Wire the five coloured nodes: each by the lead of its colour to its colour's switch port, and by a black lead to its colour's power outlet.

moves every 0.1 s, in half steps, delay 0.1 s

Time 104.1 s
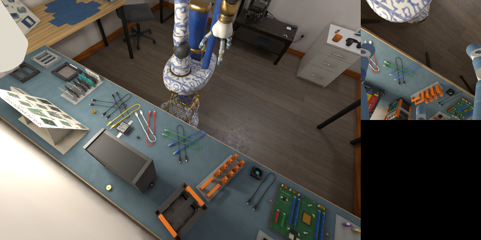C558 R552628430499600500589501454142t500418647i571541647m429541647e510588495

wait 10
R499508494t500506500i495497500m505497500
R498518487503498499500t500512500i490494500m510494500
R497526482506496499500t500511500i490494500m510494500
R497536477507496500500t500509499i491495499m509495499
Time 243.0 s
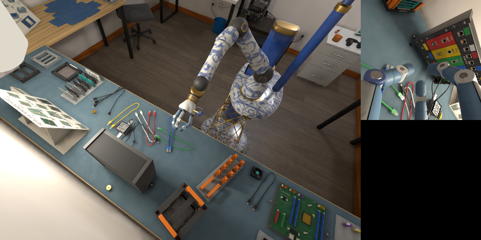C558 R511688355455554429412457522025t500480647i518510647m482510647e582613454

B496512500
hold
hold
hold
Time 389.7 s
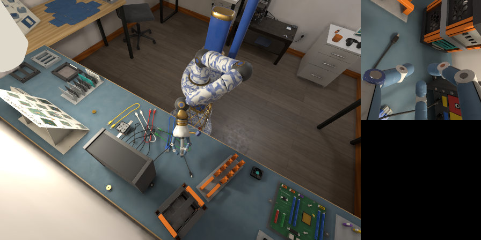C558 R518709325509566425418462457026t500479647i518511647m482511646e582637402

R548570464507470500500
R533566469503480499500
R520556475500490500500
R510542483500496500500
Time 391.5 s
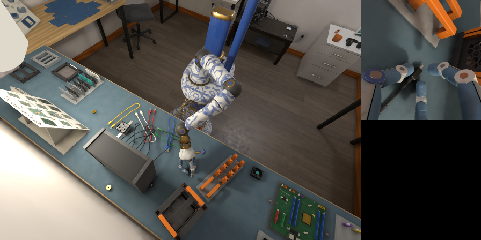C558 R529734310523569431429464440025t500479647i518511647m482511646e576656393

R500510500
R498508499500500500500
hold
hold
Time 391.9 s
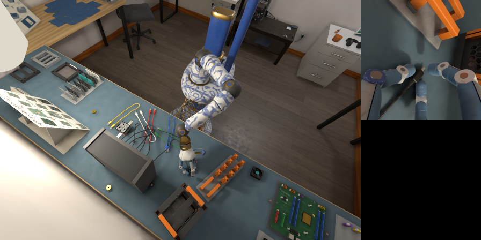C558 R530734310524568431429464440024t500481646i518511647m483511646e575656393

Rt500503501i496497500m503498500
hold
Rt500503501i496497500
Rt500503501i495497500m503498501
R497504501t500503501m503498501
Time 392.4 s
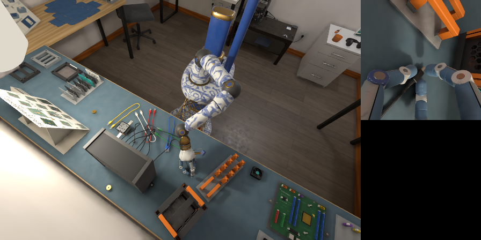C558 R530735309524568431429464440017t500485646i514508647m485509646e575656393

Rm504497500
Rt500503498i495497497m505496497
Rt500508496i490494494m510493493
Rt500508495i491495494m510493493
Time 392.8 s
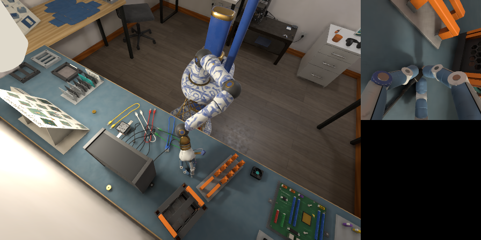C558 R530735310524568431429464440009t500487646i508505645m488508647e575656393

Rt500509495i493496495m510491493
Rt500510494i493496495m511489492
Rm512489492
Rm512488491
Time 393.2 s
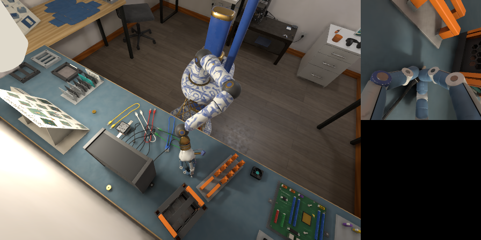C558 R529735309524568431429464440004t500489645i503502642m489509646e575656393

R498494503t500510495i494497497
R498484508
R493466515t500508496i498499499m510489493e509480508
R487450520500502500500t500507497i501500501m507490495e510470511
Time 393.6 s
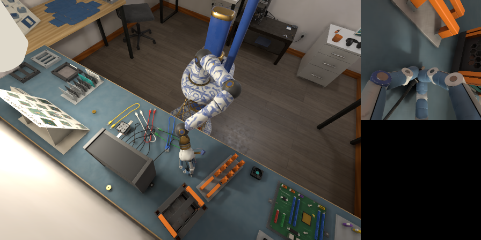C558 R529733311523568431429464440003t500488645i502501641m489508646e576654394

R478436529500506500500e509456515
R469422535500512500500m507490494e509446520
R456418537500518500500t500508496m508490494e510444522
R444420538500526500500t500510495i498499499m510489493e507446523
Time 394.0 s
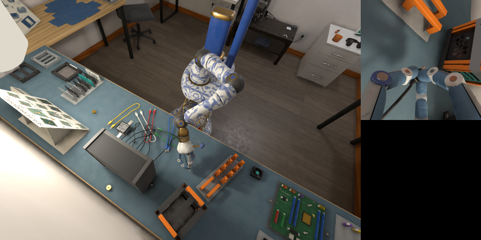C558 R523719317519568429425463445004t500488646i503502642m488508646e578644397

R431426535500534500500t500511494i496498497m511488491e503450523
R423434535500538500500t500512494i496497497m512487491e502460520
R420448531500540500500e505474515
R419460528499544502500i497498498
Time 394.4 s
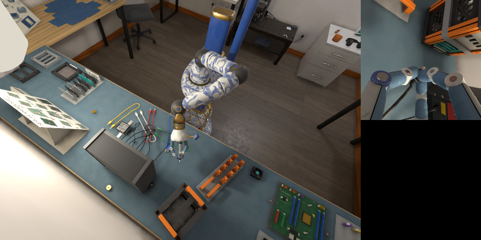C558 R508704325501568427414464465003t500488646i502501642m489508646e578635401

R419472525499544502500
R419482525500544500500
R416492522500544500500t500510495i500499500m509488493e491510492
R417500517499542502500t500511494i499498499m510487491e488520485
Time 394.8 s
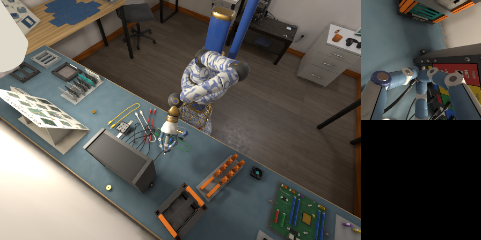C558 R490699331478568430407464494003t500488646i502501642m489508646e577634401

R420512508501538503500i498498499m511486491e480526479
R428520496502530501500e474528477
R442526483500522500500t499512493
R457528478499514502500
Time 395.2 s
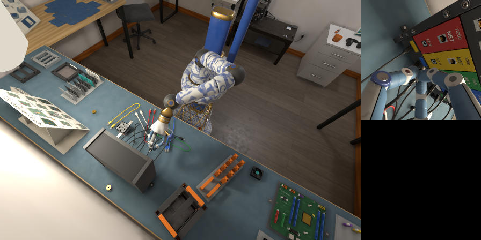C558 R474702332462568438408464516003t500488646i502501642m488507646e571640397

R471524478499508502500
R484518481
R491512488t499510495i502500501m509487492
R496504495500500500500t499508496i505502503m507489494
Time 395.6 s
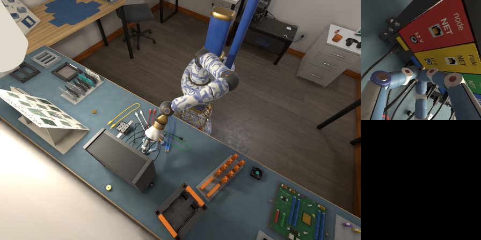C558 R468706328458568440410463521003t500488646i502501642m488507646e568643395

hold
R500500500t499509495i503501501
Rt500505497i499500499m505494497
hold
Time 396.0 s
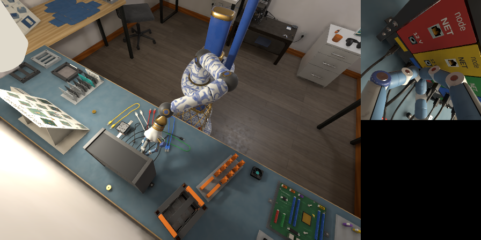C558 R468706327458568440410463521006t500488646i506503644m488507646e567644394

hold
R498498499
R493500493505496496500
R487502487509492494500
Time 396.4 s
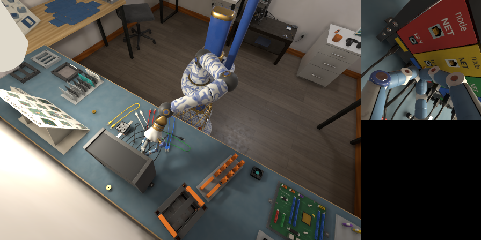C558 R467706327458568440409463521006t500488645i505503643m488507646e565644394

R489500491506492494500
R497498498502496497500
hold
hold
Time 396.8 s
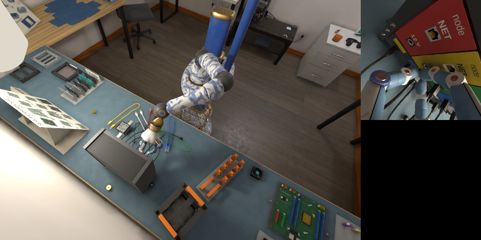C558 R466707325463572441407466516006t500488645i505503643m488507646e562643393

hold
hold
R498498499
R497498498499498502500
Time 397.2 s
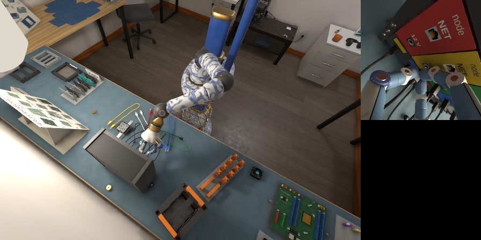C558 R466707325463572441407466516006t500488645i505503643m488507646e561643393

R497498498
R497500498
R496500495
R495502492
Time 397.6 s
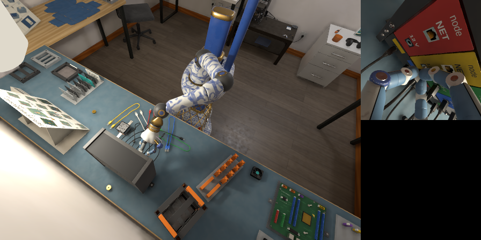C558 R465706325463571440408465515006t500488645i505503643m488507646e561643393

R495502492497500501500t500506498m507493496
R495502492493500503500t499507497i499500499m508492495
R496502491493500503500t500508497i496498498m510492494
R496504491493500503500t499510496i495497497m511491493
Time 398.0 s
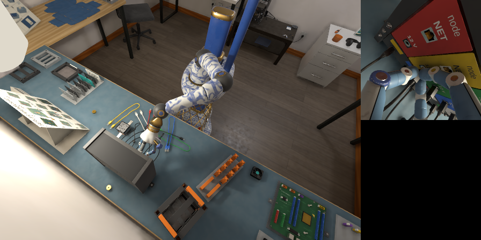C558 R465706324463569438408464516005t500487645i504502642m487507646e561644393

R496504491t499511495i495497497m512490493
R495504490t499512494i494496496m513490492
Rt499512494e500512496
Rt499512494
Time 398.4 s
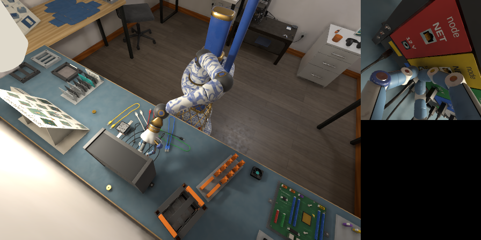C558 R464706323462568437408464517004t500487646i503501642m487506645e561645393

Rt499512494
hold
Rt499509495i496497497m510493494
R498502496t500503498i499499499m504498498
R500500500t500499500i501500500m499500500
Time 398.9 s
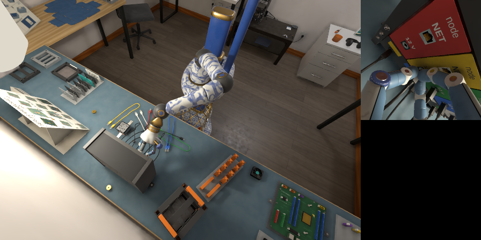C558 R464706323462568437408464517004t500487646i502501642m487506645e561645393

R501500503t500499500i501501500m499500500
R502500504499500502500t500498500i502501500m498500500
R507504511491500506500t500498500i503502501m498501500
R510510518484500511500t500497500i504502501m497501500
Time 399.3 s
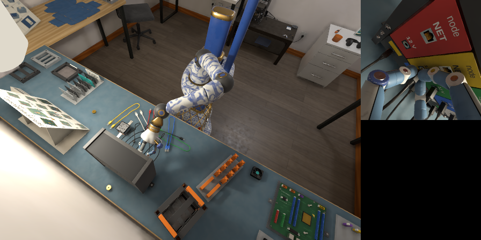C558 R465707324461565435409463518009t500484646i504502642m485507646e563645393

R512512519481500512500
R508512517481500512500i505503501m500501500
R504510509488500509500i505503501m501500500
R501504503
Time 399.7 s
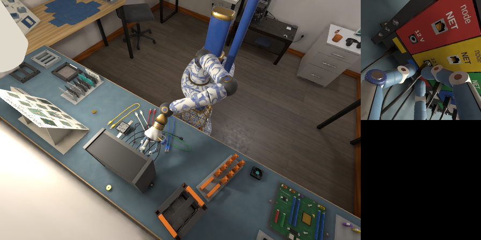C558 R467709327456554428412458522016t500482646i510506643m484508646e569651392

R499500502
Rt500501501i503502503m501501501
Rt500503501i501501503m503499501
Rt500504500i500500502
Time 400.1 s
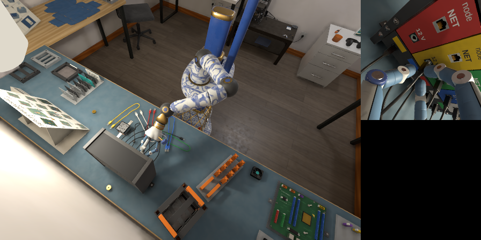C558 R467709327456553428412458522018t500483647i514508646m485509646e570652392

Rt500505500i497498501m504498500
Rt500505500i496498500m505498500
Rt500505500i495498500m504498500
R500500500t500499500i499500500m504497500
